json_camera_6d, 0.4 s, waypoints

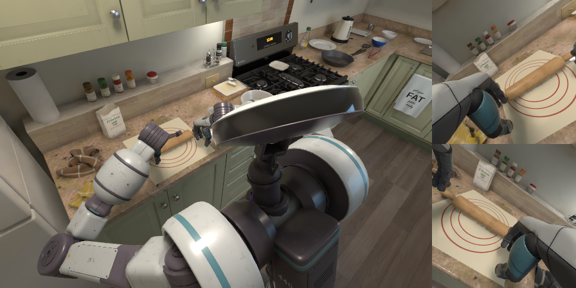R -67 -21 1144, -4 71 70, -64 -56 53, 43, tips 22 26 153, 30 89 155, 6 90 155. L -282 56 1015, -5 70 71, 63 57 -53, 43, tips 22 -26 153, 30 -90 155, 6 -90 154. Base. Camera 1796, 4 -71 -71
{"right": {"position": [-0.067, -0.021, 1.144], "rotation": [-0.766, 0.432, -0.477, -0.642, -0.555, 0.528], "gripper": 0.043, "thumb": [0.022, 0.026, 0.153], "index": [0.030, 0.089, 0.155], "middle": [0.006, 0.090, 0.155]}, "left": {"position": [-0.282, 0.056, 1.015], "rotation": [0.777, -0.421, 0.468, 0.628, 0.573, -0.527], "gripper": 0.043, "thumb": [0.022, -0.026, 0.153], "index": [0.030, -0.090, 0.155], "middle": [0.006, -0.090, 0.154]}, "base": [0.000, 0.000, 0.000]}

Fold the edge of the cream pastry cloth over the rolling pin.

{"right": {"position": [-0.068, -0.006, 1.156], "rotation": [-0.765, 0.432, -0.477, -0.642, -0.556, 0.528], "gripper": 0.043, "thumb": [0.022, 0.026, 0.153], "index": [0.030, 0.090, 0.155], "middle": [0.006, 0.090, 0.155]}, "left": {"position": [-0.262, 0.083, 1.038], "rotation": [0.772, -0.425, 0.473, 0.634, 0.569, -0.524], "gripper": 0.044, "thumb": [0.022, -0.026, 0.153], "index": [0.030, -0.090, 0.154], "middle": [0.006, -0.091, 0.154]}, "base": [0.000, 0.000, 0.000]}
